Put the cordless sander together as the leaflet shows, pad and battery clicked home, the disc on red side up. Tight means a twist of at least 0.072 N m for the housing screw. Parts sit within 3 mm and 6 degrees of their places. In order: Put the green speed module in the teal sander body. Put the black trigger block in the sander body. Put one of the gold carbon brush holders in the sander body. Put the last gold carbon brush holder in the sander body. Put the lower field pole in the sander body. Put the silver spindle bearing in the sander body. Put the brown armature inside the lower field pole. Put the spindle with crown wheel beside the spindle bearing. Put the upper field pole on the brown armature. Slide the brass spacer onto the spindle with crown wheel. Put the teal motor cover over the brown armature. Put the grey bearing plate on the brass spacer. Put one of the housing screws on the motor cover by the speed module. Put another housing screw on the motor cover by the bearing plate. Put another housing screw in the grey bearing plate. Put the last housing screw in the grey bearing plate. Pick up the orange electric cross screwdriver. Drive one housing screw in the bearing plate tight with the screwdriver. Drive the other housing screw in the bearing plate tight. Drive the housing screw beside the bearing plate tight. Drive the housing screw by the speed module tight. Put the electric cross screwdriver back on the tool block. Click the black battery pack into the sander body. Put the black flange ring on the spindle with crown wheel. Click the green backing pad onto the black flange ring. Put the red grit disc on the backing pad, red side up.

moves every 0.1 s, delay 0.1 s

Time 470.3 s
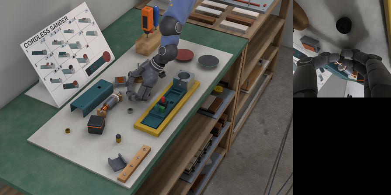C539 R482776600442581501533524409004t500482659i515506658m485511660e569639684

R501500499
R501501499
hold
R501498499
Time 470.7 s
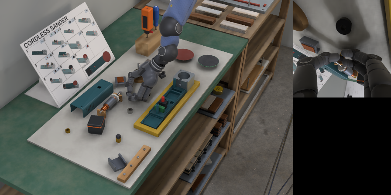C539 R482777600442581501533524409004t500482659i515506658m485511660e569640684

hold
hold
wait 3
R502499498
R503500498
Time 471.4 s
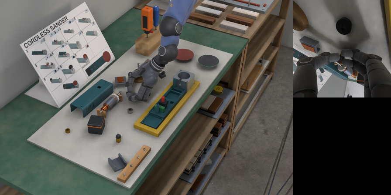C539 R482777600442581501533524409004t500482659i515506658m485511660e570640684

R504500498
R505499499
R504499499
R504500499
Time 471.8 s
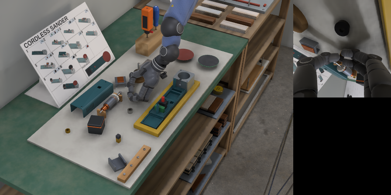C539 R483777600442581501533524409004t500482659i515506658m485511660e570640684

R504500499
R504500499
R503499499
R504499499
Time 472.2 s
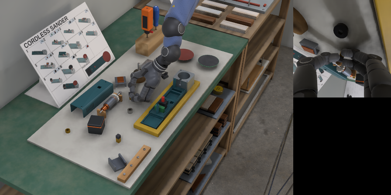C539 R484777600442581501533524409004t500482659i515506658m485511660e571640685

R504500499
R504500499
hold
hold
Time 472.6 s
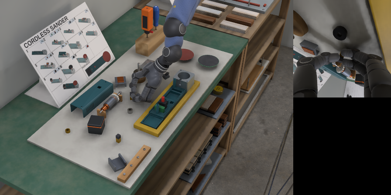C539 R486778600442581501533524409004t500482659i515506658m485511660e571641685

hold
Rt500502499m500497499
Rt500501500m500499500
Rt500498500i500502500m500502500
Rt500497500i500503500m500503500
